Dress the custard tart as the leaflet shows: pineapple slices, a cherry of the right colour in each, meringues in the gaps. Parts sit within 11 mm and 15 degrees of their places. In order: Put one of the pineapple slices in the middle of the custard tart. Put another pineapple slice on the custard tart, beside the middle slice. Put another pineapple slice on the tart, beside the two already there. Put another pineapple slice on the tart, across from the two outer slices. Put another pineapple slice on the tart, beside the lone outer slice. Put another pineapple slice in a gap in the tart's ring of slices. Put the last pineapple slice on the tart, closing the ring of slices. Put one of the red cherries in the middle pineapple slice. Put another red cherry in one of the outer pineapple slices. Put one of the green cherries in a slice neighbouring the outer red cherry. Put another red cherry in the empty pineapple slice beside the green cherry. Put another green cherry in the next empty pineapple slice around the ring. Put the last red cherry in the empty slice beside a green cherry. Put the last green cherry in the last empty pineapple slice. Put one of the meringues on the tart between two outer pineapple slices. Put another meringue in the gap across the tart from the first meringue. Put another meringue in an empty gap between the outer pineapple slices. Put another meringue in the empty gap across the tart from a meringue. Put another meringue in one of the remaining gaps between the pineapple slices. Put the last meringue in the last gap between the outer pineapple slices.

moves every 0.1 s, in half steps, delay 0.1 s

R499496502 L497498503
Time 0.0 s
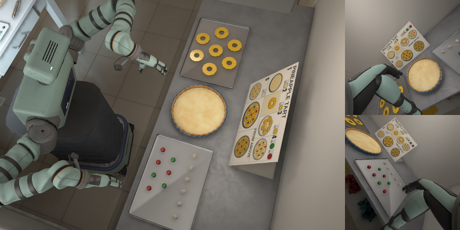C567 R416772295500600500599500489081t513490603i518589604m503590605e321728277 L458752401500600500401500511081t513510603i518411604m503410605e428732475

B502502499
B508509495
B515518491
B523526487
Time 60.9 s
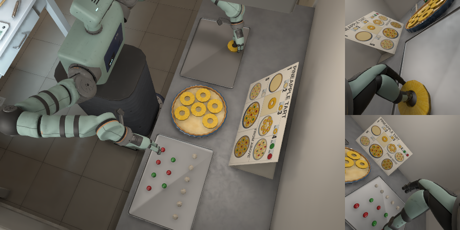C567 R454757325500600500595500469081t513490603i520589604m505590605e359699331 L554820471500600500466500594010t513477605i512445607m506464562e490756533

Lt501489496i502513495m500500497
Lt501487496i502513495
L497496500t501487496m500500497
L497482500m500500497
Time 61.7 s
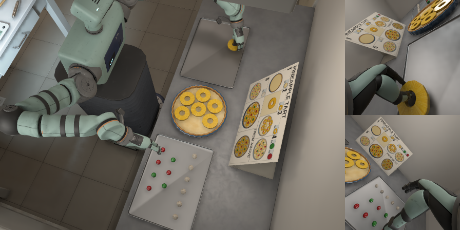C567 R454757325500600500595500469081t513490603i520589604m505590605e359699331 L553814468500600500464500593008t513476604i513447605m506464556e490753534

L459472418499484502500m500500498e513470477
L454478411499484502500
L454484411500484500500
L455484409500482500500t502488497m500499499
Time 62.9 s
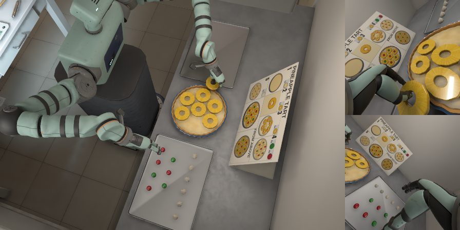C567 R454757325500600500595500469081t513490603i520589604m505590605e359698331 L525806412500600500433499574008t513476604i513448606m506463553e501744502

L452496410500484500500
L454498411500482500500
L454500411498482499500
L454502411498484499500
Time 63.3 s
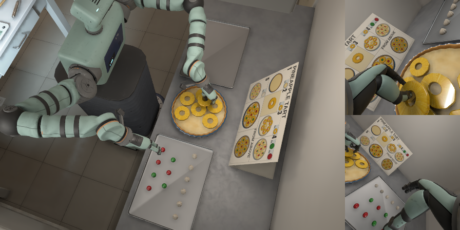C567 R454757324500600500595500469081t513490603i520589604m505590605e359699331 L514806389500600501423499563008t513476604i513448606m506463553e500745480

L454502414498484499500
L458504422498486499500e458508409
L466508434500488500500e458508422
L475512454500490500500
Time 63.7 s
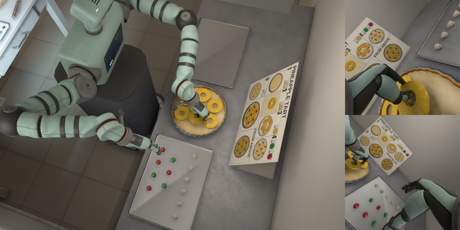C567 R454757324500600500595500469081t513490603i520589604m505590605e359699331 L505808371500600501416500554008t513476604i513448606m506463553e493746459

L483514473498492499500
L492506488
hold
hold
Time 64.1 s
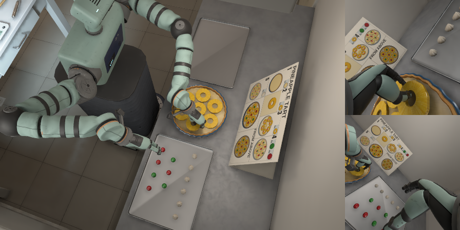C567 R454757324500600500595500469081t513490603i520589604m505590605e359699331 L502810365500600501414500550008t513476604i513448606m506463553e487749450

hold
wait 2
L499496504
hold
hold
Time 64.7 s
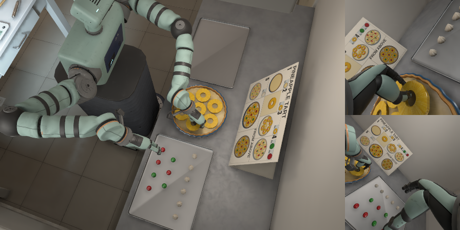C567 R454757324500600500595500469081t513490603i520589604m505590605e359699331 L502810365500600500414500550008t513476604i513448606m506463553e487749450

L500496503
hold
L497498503
L497510503
L500520503
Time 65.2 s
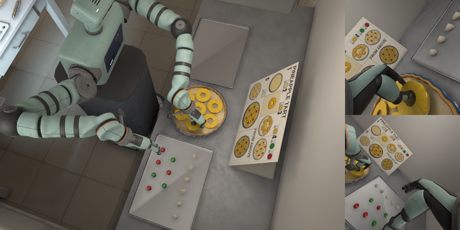C567 R454757324500600500595500469081t513490603i520589604m505590605e359699331 L503810365500600500414500550008t513476604i513448606m506463553e487749450

L500522503
L497516503t503488497m500499499
L497506503
hold
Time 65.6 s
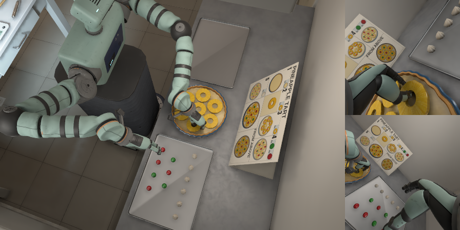C567 R454757324500600500595500469081t513490603i520589604m505590605e359699331 L503815365500600500414500550008t513476604i513448606m506462553e486752450

hold
R501512508500494500500t500502501i500495501m500497500 L497498503t501491498i501509497
R503532513500488500500t500508501i500489501m500492500 L499500502t500497499i500503499
R506550518500482500500t500512501i500486501m500488500 Lt500501500i500499500
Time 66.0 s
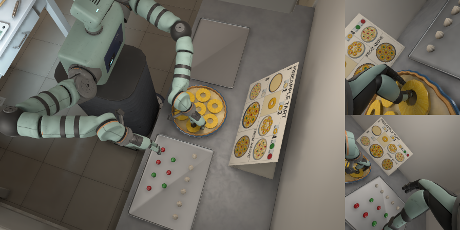C567 R455758325500600500596500471081t513490603i520588605m505589605e359699331 L502816365500600500414500550009t515476604i513448606m506462552e486752450

R508562522500476500500t500512501i500488500m500488500 Lt500501500i500498500
R508578525500472500500i500489500m500488500 Lt500501500i500497500
R510588529500468500500t500506499i500489500m500488500 L499496504t500502500i500497500
R512592530500466500500t500503498i500490500m500488500 L499482504t500505500i500492500m500501502
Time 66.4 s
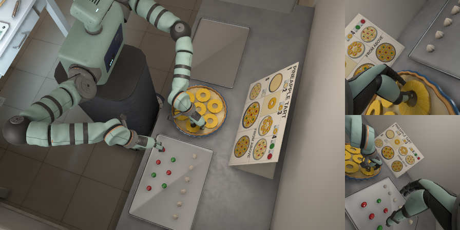C567 R456770328500600500599500485061t513502606i520574605m505577605e364705324 L502816365500600500414500550012t514478605i513447605m506462552e486752450

R513594531500466500500t500506499i500495500m500495500 L501466506t499509500i500489500m500501505
R510594532500466500500t500510500i500497500m500495500 L504456527499498502500t499507500i500492500m500502506
R509592530500466497500t500504500i500497499 L508454553500496500500t499503500m499501506
R509582528500468497500t501514498i500491498m500491498 L514458578500494500500m499500505e538462564
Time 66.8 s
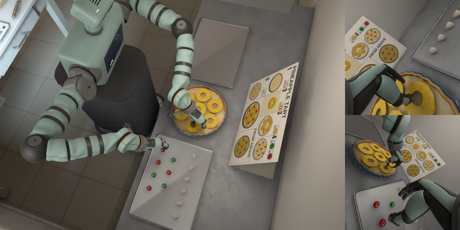C567 R459791334499600500599501511044t513508605i520563606m505566605e372719314 L503812366500600500414500550021t514484605i513438606m506463555e489749453

R507570523500472500500t500502500i500499500m500498500 L519464598500494500500t499500500
R505554517500480500500t500506499i500499500m500497499 L521468604502494501500m500500502
R503536513500488500500t499499501i500504501m500503501 L521474607502494501500
R501516506498494499500 L521474607502494501500m500500501
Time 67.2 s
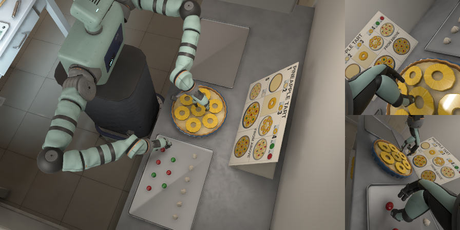C567 R461810340500600501594500534030t513517604i520559605m505560605e377735309 L507803386500600499411501546024t513486605i513436606m505463561e497741470

L521476607502494501500
L521478607502492501500
R497496503 L521480607502492501500
L521480607502494501500e492474599
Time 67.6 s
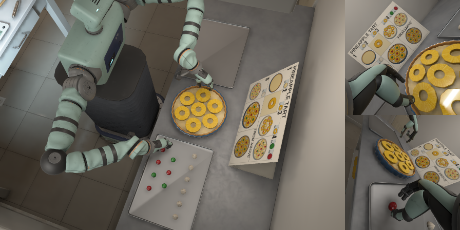C567 R462813340500600500593500537033t512517605i520561605m505562605e378737308 L511799406501600499410501543024t513486605i513436606m505463562e501736492

L521480607502494501500e485476598
L521482607502494501500
L521484610502494501500
L521482610502492501500
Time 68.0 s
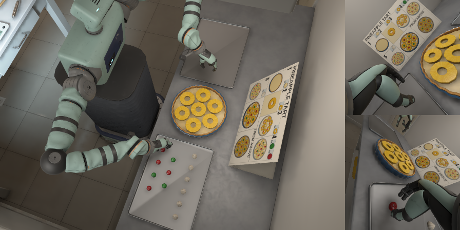C567 R461813340500600500593500537033t512517605i520561605m505562605e378737308 L517795432500600499407501538024t513486605i513435606m505463562e498732515

L521482607502492501500
L519486598503494500500
L516488582503496500500
L512490561502496501500
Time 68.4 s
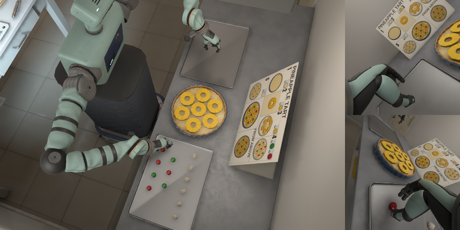C567 R461813340500600500593499537033t512517605i520561605m505562605e378737308 L521792452500600499406500534024t513486605i513435606m505463562e488729535

L509492543
L504494524
hold
hold
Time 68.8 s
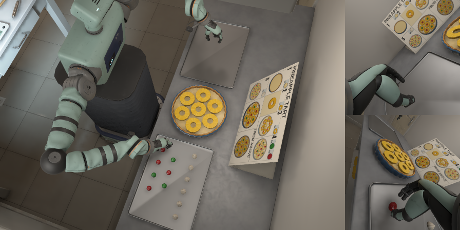C567 R461813340500600500593500537033t512517605i520561605m505562605e378737308 L524790465500600500405500532024t513486605i513435606m505463562e482728542

hold
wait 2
R497494503 L498498499
hold
hold
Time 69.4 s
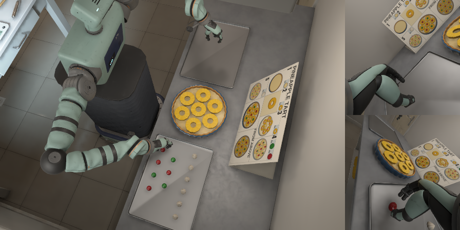C567 R461813341500600500593500537033t512517605i520561605m505562605e378737308 L524790464500600500405500532024t513486605i513435606m505463562e482728542

hold
R498512499t500507500i500495500m500495500
R500526497500500503500
R498526499t500507500i500495500m500495500
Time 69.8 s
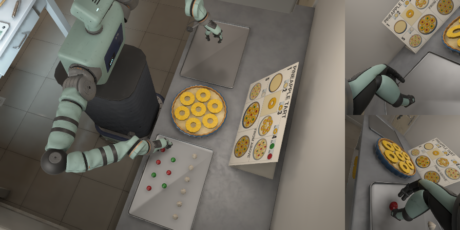C567 R461815340500600500593500537028t512519605i520559605m505560605e378738308 L524790464500600500405500532024t513486605i513435606m505463562e482728542

R497518500t500506500i500495500m500495500
R499508502t500505500i500495500m500495500
R499500502t500505500i500495500m500495500
Rt500501500i500500499m500495500
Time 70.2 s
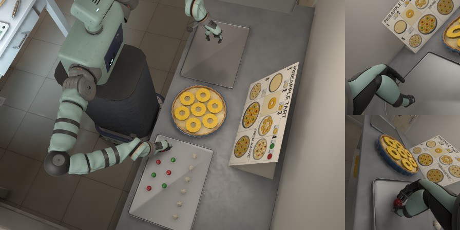C567 R462818340499600500593501537017t512525605i520554606m505554605e379741308 L524790464500600500405500532024t513486605i513435606m505463562e482728542

Rt500504499i500498500m500499500
Rt501507498i500497499m500498499
Rm500499499
hold
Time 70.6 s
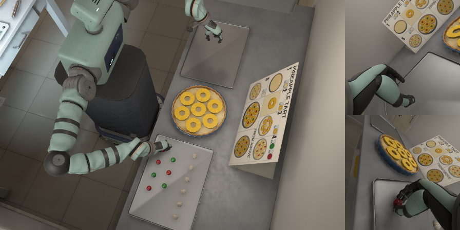C567 R461818340499600500593501537015t513526605i520554606m505553606e379741308 L524790464500600500405500532024t513486605i513435606m505463562e482728542

hold
hold
R499494502
R499482502
R500466503
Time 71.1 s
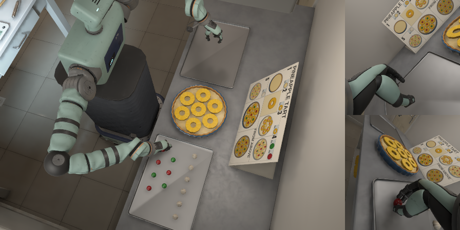C567 R461818340499600500593501537015t513526605i520554605m506554606e379741308 L524790464500600500405500532024t513486605i513435606m505463562e482728542

R512454517498506499500
R528452535500512500500
R547458556500516500500
R561466570501518498500
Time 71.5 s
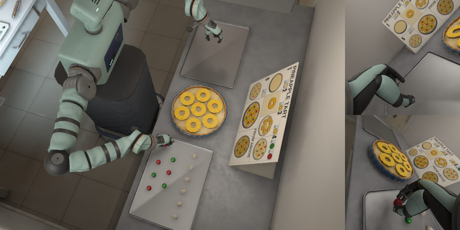C567 R466809345499600500595501531015t513526605i520554605m506554606e381739308 L524790464500600500405500531024t513486605i513435606m505463562e482728542

R566474577501518498500e593564503
R567480580500520500500e604564512
R567484580498520499500t500505498m500497498e612562524
R567488580498520499500
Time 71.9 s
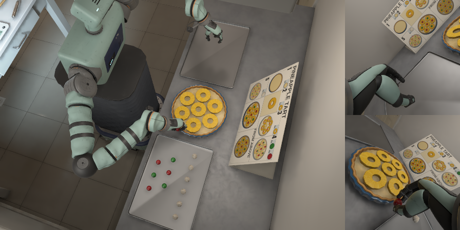C567 R479805360499600500598501519015t513526605i521554605m506554606e399753308 L524790464500600500405500532024t513486605i513435606m505463562e482728542

R567494580500520500500
R567498580501520498500
R560504572500518497500
R549510560498514499500
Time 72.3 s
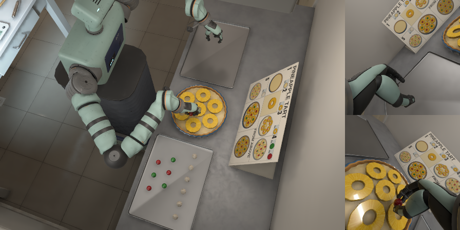C567 R496804379499600500600501502015t512526604i520554605m506553605e424763318 L524790464500600500405500531024t513486605i513435606m505463562e482728542

R533516542500510500500
R518518525501508498500
R507512511
hold
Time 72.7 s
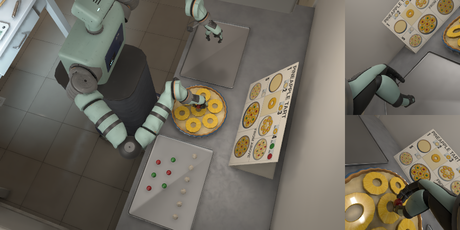C567 R503807388499600500600501495015t512526604i520554605m506553605e436767327 L524790465500600500405500532024t513486605i513435606m505463562e482728542

hold
L497496500
hold
Rt501505499m500498500
hold
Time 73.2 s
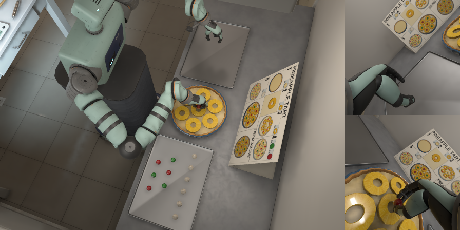C567 R503808388500600500600500495015t512526604i520554605m506553605e436768328 L524790465500600500405500532024t513486605i513435606m505463562e482728542

R497496497
hold
R498498499
hold
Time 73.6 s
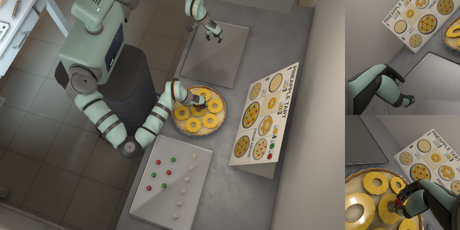C567 R503808387500600500600500495015t513526604i520554605m506553605e435768328 L524790465500600500405500532024t513486605i513435606m505463562e482728542

hold
R497510500
R497522497500502500500
R497522497
R496516499
